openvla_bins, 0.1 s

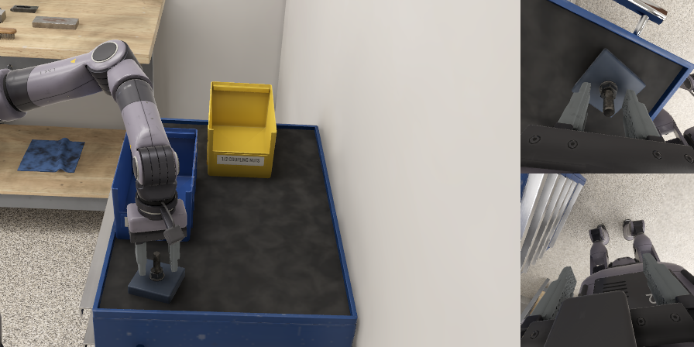R -528 -16 1059, -7 83 56, -68 36 -63, 94. L -183 160 1191, -7 83 55, -96 8 -25, 45. Camera 858, 7 -83 -55

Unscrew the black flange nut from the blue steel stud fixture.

128 128 128 128 128 128 255 128 130 129 128 128 128 13
